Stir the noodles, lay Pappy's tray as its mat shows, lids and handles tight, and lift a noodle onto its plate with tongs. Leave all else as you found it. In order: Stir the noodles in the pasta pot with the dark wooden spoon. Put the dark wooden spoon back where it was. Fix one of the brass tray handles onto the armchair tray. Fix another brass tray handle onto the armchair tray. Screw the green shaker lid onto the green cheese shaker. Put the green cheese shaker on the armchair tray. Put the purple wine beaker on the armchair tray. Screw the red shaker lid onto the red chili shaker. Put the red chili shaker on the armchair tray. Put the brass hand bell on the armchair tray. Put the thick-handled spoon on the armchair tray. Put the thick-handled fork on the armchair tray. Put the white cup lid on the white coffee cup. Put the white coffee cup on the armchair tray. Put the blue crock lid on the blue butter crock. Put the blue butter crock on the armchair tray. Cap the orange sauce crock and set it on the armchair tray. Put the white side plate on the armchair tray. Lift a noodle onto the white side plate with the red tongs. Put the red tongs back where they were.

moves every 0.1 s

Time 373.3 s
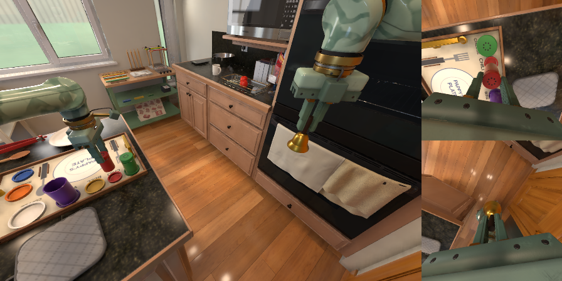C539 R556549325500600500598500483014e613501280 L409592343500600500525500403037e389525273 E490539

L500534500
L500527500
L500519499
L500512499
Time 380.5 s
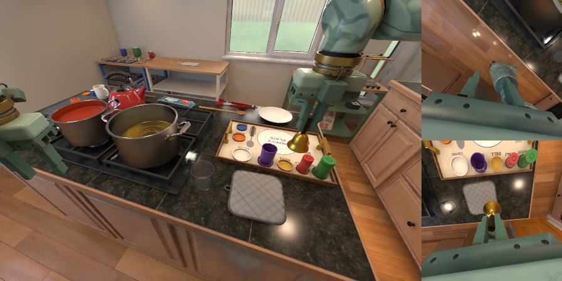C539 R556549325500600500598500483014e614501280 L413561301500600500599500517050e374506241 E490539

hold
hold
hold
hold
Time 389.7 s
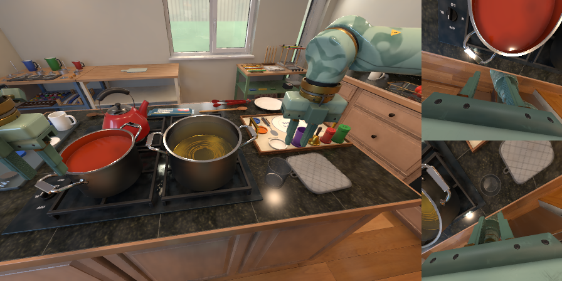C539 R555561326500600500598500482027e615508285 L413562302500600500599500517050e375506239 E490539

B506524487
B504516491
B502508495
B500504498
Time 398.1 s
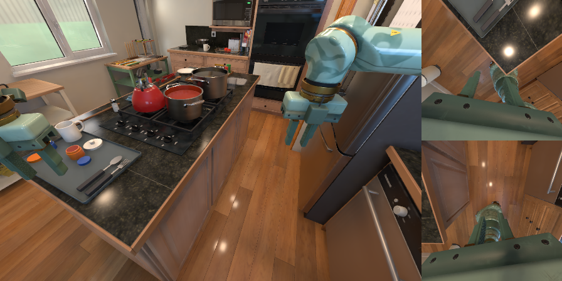C539 R555561326500600500598500482027e614508284 L413561301500600500599500517050e373506240 E490539

B490538468
B489543465
B488546463
B487549460
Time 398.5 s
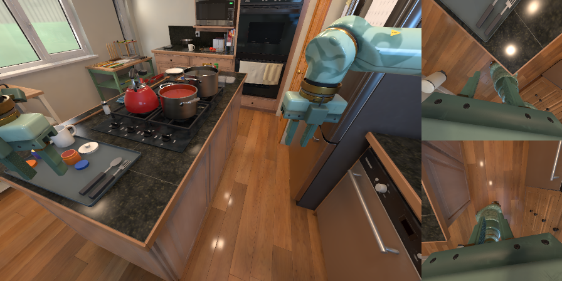C539 R555561326500600500598500482027e615508287 L413561302500600500599500517050e375506240 E490539

B487549459
B487549459
B488548460
B488546462
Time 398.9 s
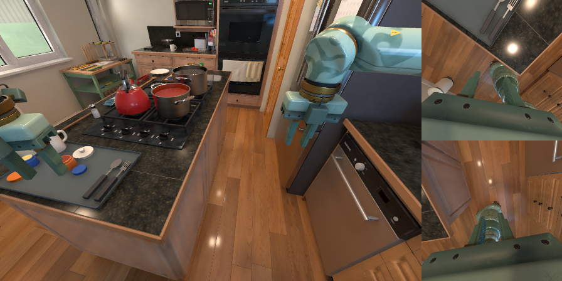C539 R555561326500600500598500482027e614508285 L413561302500600500599500517050e373506241 E490539

B489542466
B490537470
B491532474
B493526479
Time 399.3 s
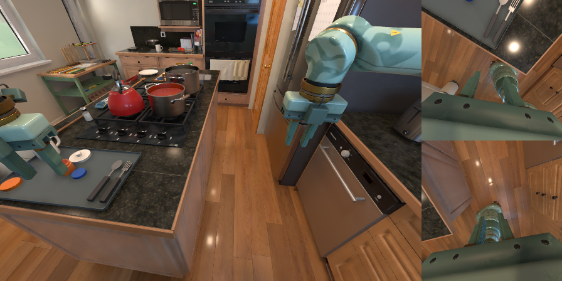C539 R555561326500600500598500482027e615508286 L413562302500600500599500517050e374506240 E490539

B495519485
B497511490
B499505496
B502507499
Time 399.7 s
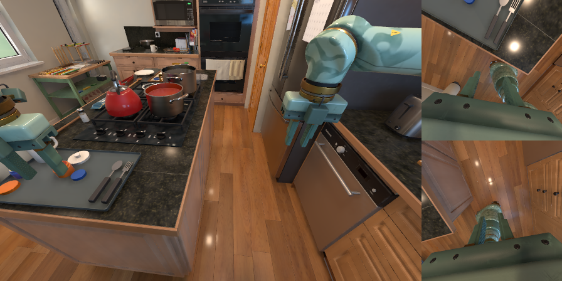C539 R555561326500600500598500482027e614508285 L413561302500600500599500517050e373506241 E490539

B506516500
B510528499
B513539498
B516547498
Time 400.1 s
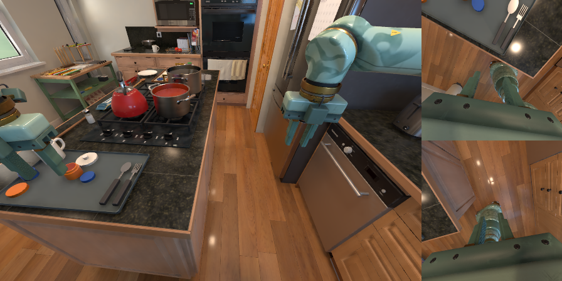C539 R555561326500600500598500482027e616508284 L413561301500600500599500517050e375506240 E490539

B518554497
B520560497
B521563496
B522565497
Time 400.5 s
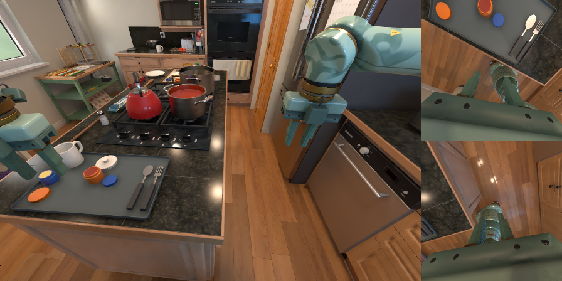C539 R555561326500600500598500482027e617508284 L413561302500600500599500517050e376506240 E490539

B523565497
B522563497
B520559496
B518554497
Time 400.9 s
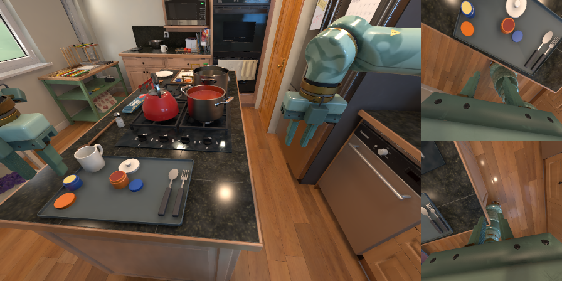C539 R555561326500600500598500482027e617508284 L413562301500600500599500517050e376506240 E490539

B516546498
B513538498
B509527498
B505516499
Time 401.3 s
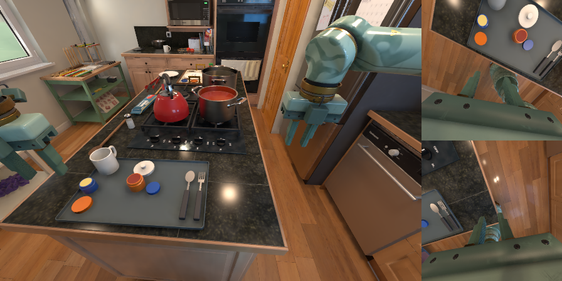C539 R555561326501600500598499482027e616508284 L413562302500600500599500517050e374506240 E490539

hold
hold
hold
hold
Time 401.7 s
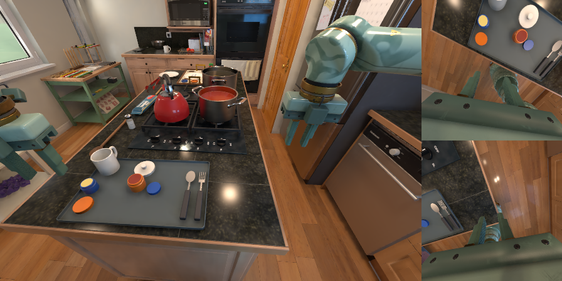C539 R555561326500600500598500482027e613508285 L413561302500600500599500517050e372506240 E490539

hold
hold
hold
R490505499
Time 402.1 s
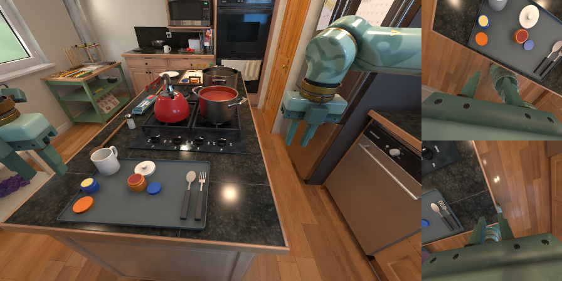C539 R554561326500600500598500482027e614508285 L413561302500600500599500517050e373506241 E490539

R478511498500499500500
R465516498500498500500
R457520497500497500500
R454522496
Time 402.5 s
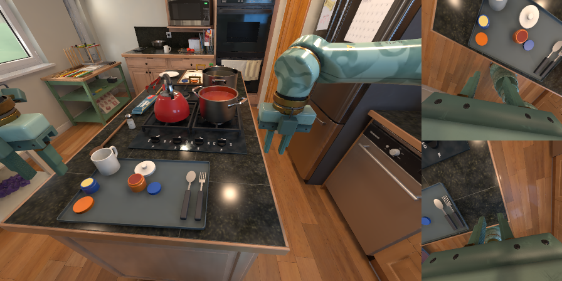C539 R539569325501600499599499485027e606508293 L413561302500600500599500517050e373506240 E490539

R453523496500498501500
R453523497501497501500
R453523497501497501500
R453522497500497501500
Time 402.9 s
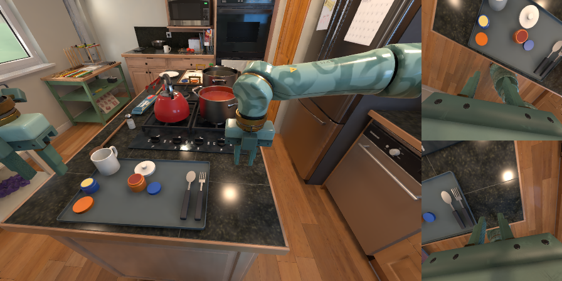C539 R522578324501600500599499488027e590511303 L413561302500600500599500517050e373506241 E490539

R452522497
R452522497501498501500
R453523497501497501500
R453523497501497501500
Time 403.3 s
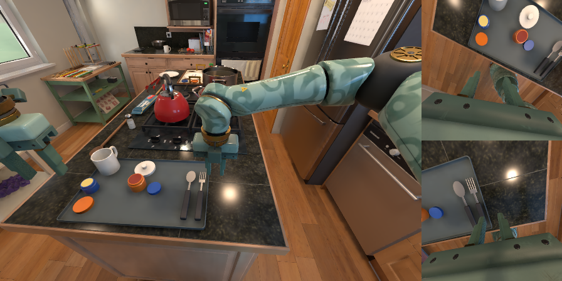C539 R500588323500600499600500492027e572516311 L413561302500600500599500517050e373506241 E490539

R454522497501497501500
R456520497
R460518498501498501500
R470514498
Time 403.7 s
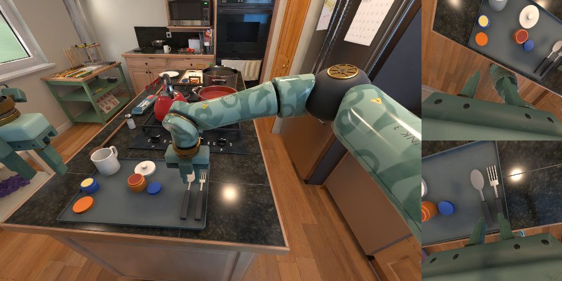C539 R483597321500600500600500495027e554522313 L413562302500600500599500517050e373506240 E490539

R481510499500499500500
R491504500
R497501500
hold
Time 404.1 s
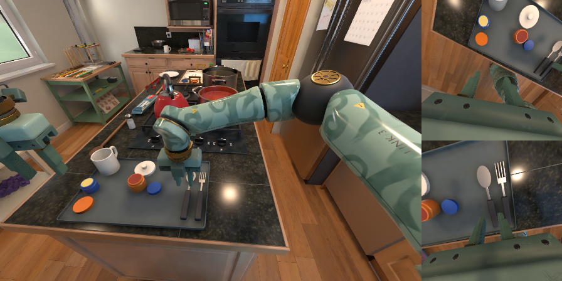C539 R479599321500600500600500495027e548525313 L413561302500600500599500517050e373506240 E490539

hold
R500509499
R500520498
R500529497500501500500
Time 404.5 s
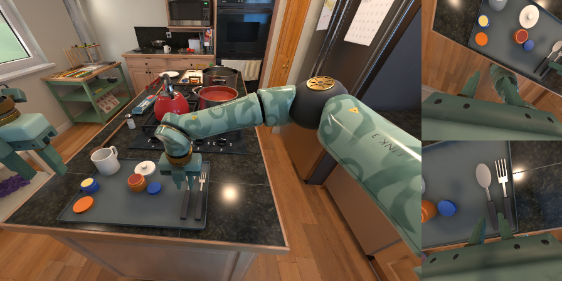C539 R479604321500600500600500495027e548527313 L413562302500600500599500517050e373506241 E490539

R500532498
R500528499
R500521500
R501516500
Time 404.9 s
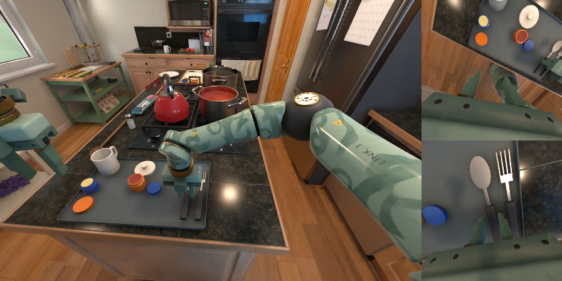C539 R479614321500600499600500494027e546534314 L413561302500600500599500517050e373506240 E490539

R501513499
R500508499
hold
hold
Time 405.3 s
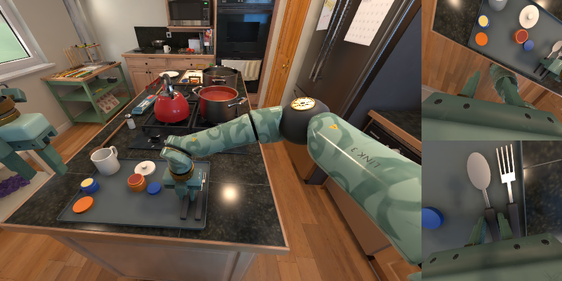C539 R479618321500600500600500494027e546537314 L413561302500600500599500517050e373506240 E490539

R500499500501500500473
hold
hold
hold
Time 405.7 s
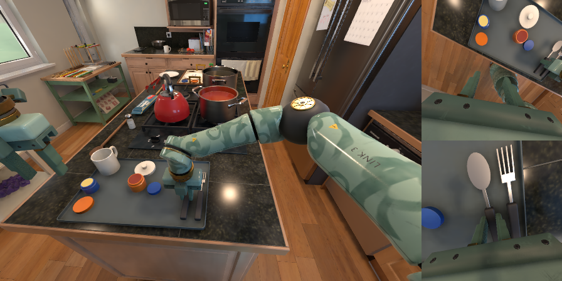C539 R479618321500600500600500494019e545536314 L413562302500600500599500517050e373506240 E490539

hold
hold
hold
R501488500 L511505502500501500477
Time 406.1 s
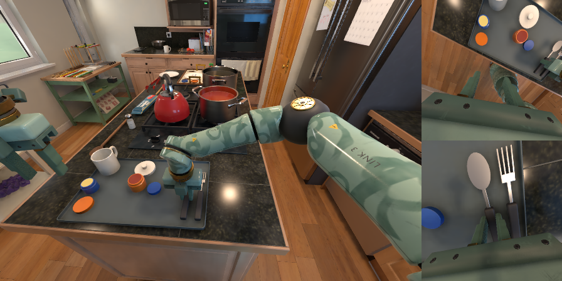C539 R479618321500600500600500494019e545536314 L414562302500600500599500517045e373506241 E490539

R502476500 L523510505500502500500
R510466500 L535516509500503500500
R520461501499501500500 L543520511500503500500
R533462502499502500500 L547522512500504500500
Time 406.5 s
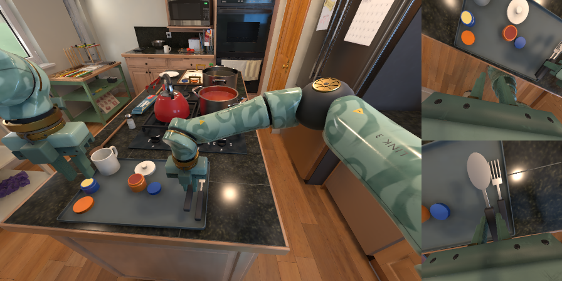C539 R484603321500600500600500494019e551528314 L429569306500600500599500512027e378504251 E490539

R542467503499502500500 L548522512501504500500
R547471502500502500500 L548522512501504500500
R549471503500502500500 L547522512501504500500
R549472503499502499500 L547522512500504500500
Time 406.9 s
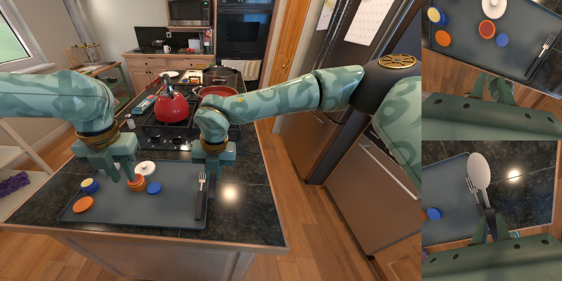C539 R503591323499600501600501491019e571518312 L448579310499600500600501506027e390505266 E490539

R549472503499503499500 L547522512500503499500
R548472502 L547522513501503499500
R549472502500502500500 L547522513501504499500
R549473502499503499500 L548522512501504500500
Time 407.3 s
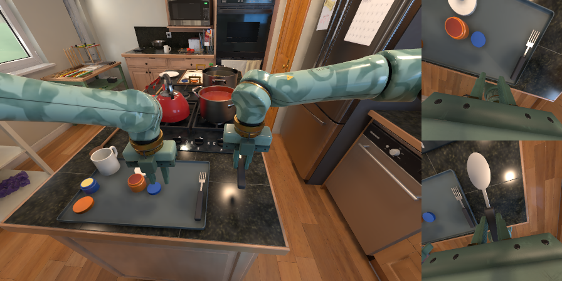C539 R523580324499600501599501488019e590512304 L468588315500600499600500501027e406509280 E490539

R549473503499503499500 L547522512501504500500
R549472503 L544521512501504500500
R548472503500502499500 L539519511501503499500
R546474502 L530514508501502499500
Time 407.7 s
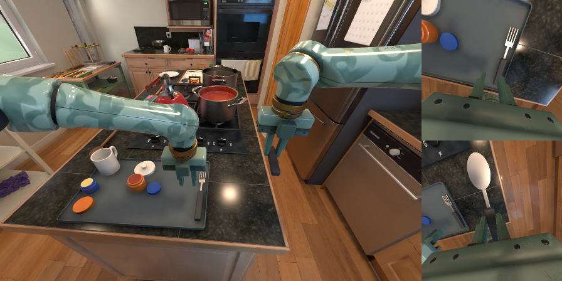C539 R543568325499600501599501485019e606509293 L486597320500600500600500496027e422516289 E490539

R542476502499502499500 L520509505500502500500
R532481502499502499500 L510504503
R521488502
R510494501 L500500501501500499500
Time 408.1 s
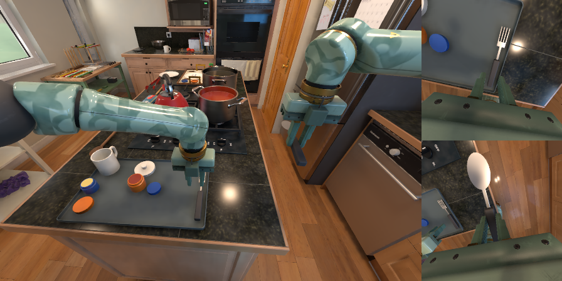C539 R555562326500600500599500483019e614509285 L489599321499600499600501495027e428519291 E490539

R503497500
hold
hold
L504509499500501500500
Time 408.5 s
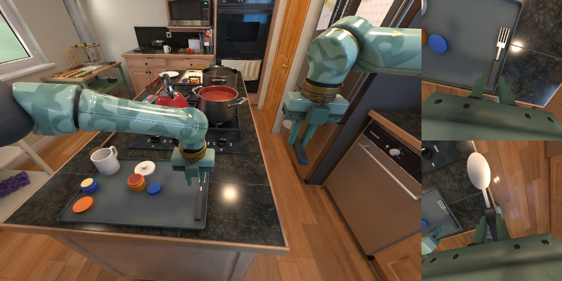C539 R556562326500600500599500483019e614508284 L490599321500600500600500495027e428519291 E490539

L507519499
L506529499500501500500
L502534500
L500531499
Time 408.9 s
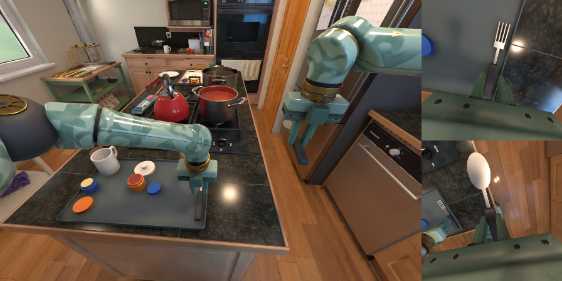C539 R556562326500600500599500483019e614508284 L492612321500600500600500494027e431526292 E490539

L500523499
L500517499
L500513499
L499507500
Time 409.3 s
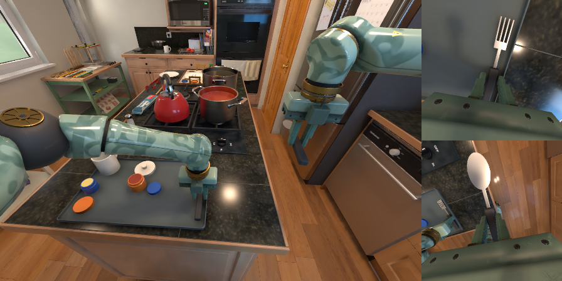C539 R556561326500600500599500483019e614508285 L492617321501600500600499493027e432531293 E490539

L499506500500500501473
hold
hold
hold
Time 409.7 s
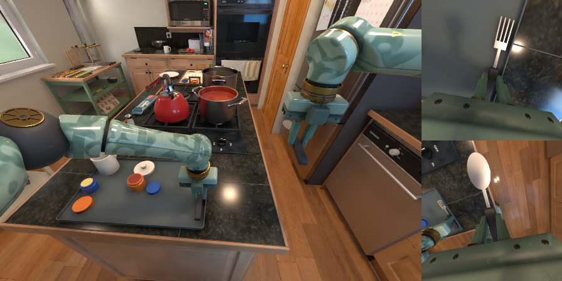C539 R556562326500600500599500483019e614508285 L492617321501600500600499493019e432532293 E490539

hold
hold
L499503500
L499500500
